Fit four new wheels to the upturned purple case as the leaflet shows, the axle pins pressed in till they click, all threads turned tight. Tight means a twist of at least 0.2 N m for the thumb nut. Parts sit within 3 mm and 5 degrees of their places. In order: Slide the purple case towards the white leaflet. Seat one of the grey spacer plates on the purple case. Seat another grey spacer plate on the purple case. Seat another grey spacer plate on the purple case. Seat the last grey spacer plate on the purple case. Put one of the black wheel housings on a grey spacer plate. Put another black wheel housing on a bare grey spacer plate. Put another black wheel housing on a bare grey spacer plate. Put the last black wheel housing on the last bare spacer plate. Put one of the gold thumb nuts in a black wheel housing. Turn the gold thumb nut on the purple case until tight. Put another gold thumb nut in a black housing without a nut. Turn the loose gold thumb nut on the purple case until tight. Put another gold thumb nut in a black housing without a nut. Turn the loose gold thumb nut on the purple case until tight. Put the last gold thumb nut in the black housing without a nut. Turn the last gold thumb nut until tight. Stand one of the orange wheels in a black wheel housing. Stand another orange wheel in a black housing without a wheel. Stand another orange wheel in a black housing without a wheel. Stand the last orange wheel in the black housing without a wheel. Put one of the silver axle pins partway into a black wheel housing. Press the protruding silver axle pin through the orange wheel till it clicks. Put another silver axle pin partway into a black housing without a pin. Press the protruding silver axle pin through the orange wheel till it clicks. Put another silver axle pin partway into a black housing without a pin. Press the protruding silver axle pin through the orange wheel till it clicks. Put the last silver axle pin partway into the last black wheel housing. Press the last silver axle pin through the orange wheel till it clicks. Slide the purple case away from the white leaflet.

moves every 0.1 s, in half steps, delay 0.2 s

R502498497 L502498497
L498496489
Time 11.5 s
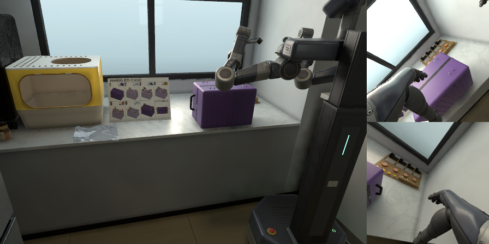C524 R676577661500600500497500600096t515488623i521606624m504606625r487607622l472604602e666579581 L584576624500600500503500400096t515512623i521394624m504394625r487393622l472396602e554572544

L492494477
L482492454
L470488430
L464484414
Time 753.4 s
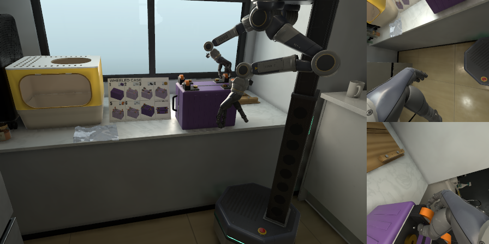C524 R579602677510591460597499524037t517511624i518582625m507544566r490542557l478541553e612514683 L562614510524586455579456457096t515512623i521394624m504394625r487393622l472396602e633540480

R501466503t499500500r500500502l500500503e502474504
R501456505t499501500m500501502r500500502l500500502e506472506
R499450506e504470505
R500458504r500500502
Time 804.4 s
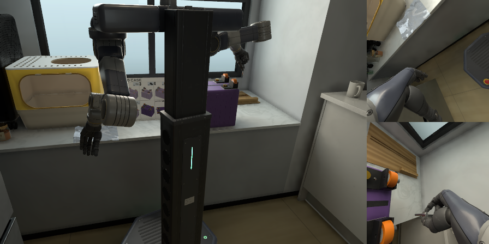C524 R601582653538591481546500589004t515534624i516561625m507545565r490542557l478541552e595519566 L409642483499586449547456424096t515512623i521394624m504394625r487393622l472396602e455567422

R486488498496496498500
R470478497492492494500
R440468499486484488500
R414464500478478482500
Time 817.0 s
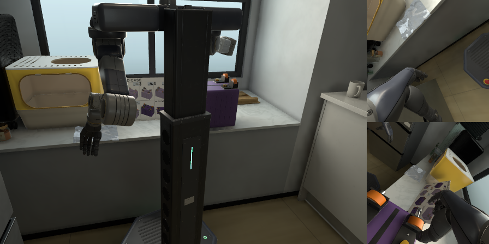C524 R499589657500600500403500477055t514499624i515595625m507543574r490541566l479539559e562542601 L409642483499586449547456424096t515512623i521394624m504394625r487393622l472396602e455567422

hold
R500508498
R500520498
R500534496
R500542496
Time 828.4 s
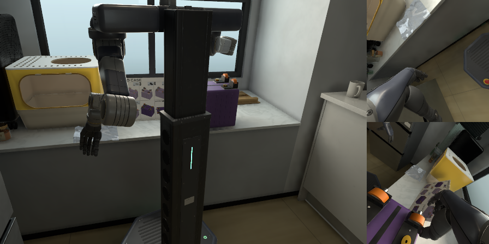C524 R501589658500600500403500477039t515510624i515584625m507544574r490540566l478539560e562541601 L409642483499586449547456424096t515512623i521394624m504394625r487393622l472396602e455567422

R496494484510528500500t500490500i500510500
R492494478514540500500e561504457
R493494474516546500500e561496455
R491496474516546500500e553490457
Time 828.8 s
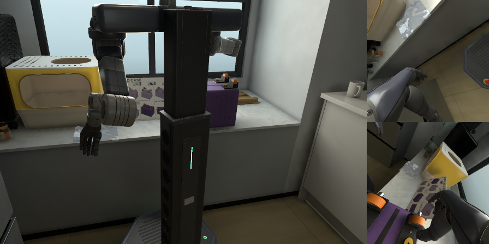C524 R500588655501600506400501497054t515500624i515594625m507544574r490540566l478539560e571542595 L409642483499586449547456424096t515512623i521394624m504394625r487393622l472396602e455567422

R489498476516544500500e541480467
R488500478514542498500e531474475
R490502478512540496500
R490502480512536496500
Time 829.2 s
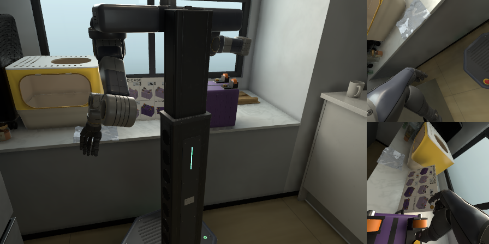C524 R499588651506598517405501530055t515499624i515594625m507544574r490540566l478539560e580538588 L409642483499586449547456424096t515512623i521394624m504394625r487393622l472396602e455568422

R490504480510536496500
R490504480510536494500
R490506480510538492500
R488508480510540492500
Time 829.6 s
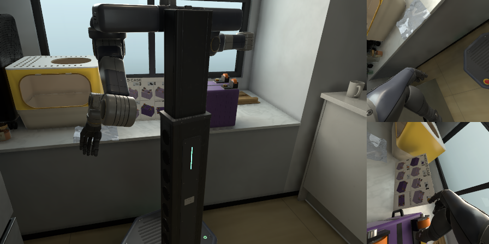C524 R497589647515596522416500555055t515499624i515594625m507544574r490540566l478539560e581532588 L409642483499586449547456424096t515512623i521394624m504394625r487393622l472396602e455567422

R488510480510544490500
R488514480510546488500e449504543
R486518480510548488500e433508551 Le500502502
R486524480510550486500e421514552
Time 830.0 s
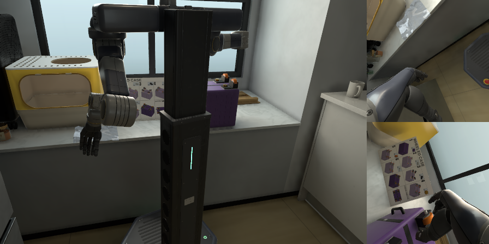C524 R495591643529593522438501578055t515499624i515594625m507544574r490540566l478539560e573533594 L409642483499586449547456424096t515512623i521394624m504394625r487393622l472396602e455568422

R486534480508550484500e411526550
R488542480506544486500e413530540
R492542484504530490500
R496532492502518492500
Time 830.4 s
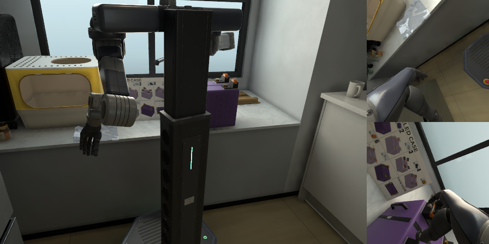C524 R493598639544588515469500595055t515499624i515594625m507544574r490540566l478539560e556538604 L409642483499586449547456424096t515512623i521394624m504394625r487393622l472396602e455568422

R500518494
hold
hold
L500500498
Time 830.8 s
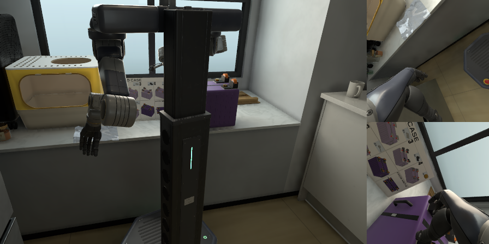C524 R493603638548587512477500597055t515499624i515594625m507544574r490540566l478539560e551541606 L409642483499586449547456424096t515512623i521394624m504394625r487393622l472396602e455568422

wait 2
R502502500500502500500
R504508500
R504518498
R506528498
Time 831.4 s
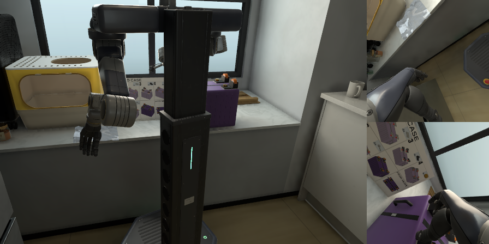C524 R493604638549587511477500597055t515499624i515594625m507544574r490540566l478539560e551541606 L409642483499586449547456424096t515512623i521394624m504394625r487393622l472396602e455568422

R506534498
R506534500
R508536500e498510498
R508534500e498508498
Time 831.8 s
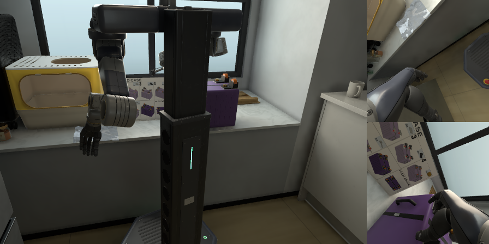C524 R494611638549587511477500597055t515499624i515594625m507544574r490540566l478539560e551545605 L409642483499586449547456424096t515512623i521394624m504394625r487393622l472396602e455568422

R508530498e500514496
R508526500
R512516502
R514508500
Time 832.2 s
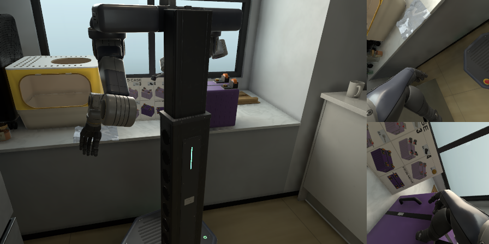C524 R496618639549587511477500597055t515499624i515594625m507544574r490540566l478539560e552548604 L409642483499586449547456424096t515512623i521394624m504394625r487393622l472396602e455568422

R514502500
R518498502
R528498505t498500500
R540500509i498499500
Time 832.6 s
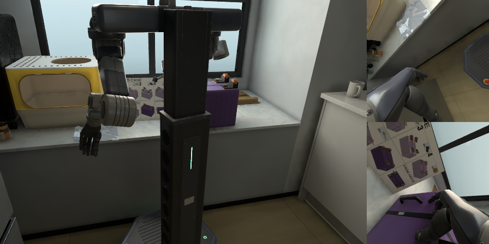C524 R497619639548587512476500597055t518499624i517595625m507544574r490540566l478539560e554548603 L408642483499586449547456424096t515512623i521394624m504394625r487393622l472396602e455567422

R554502513t494500500
R564502515t492500500e542486483
R564500513t492500500i496498500e544482481
R564500513t492500499e544482479
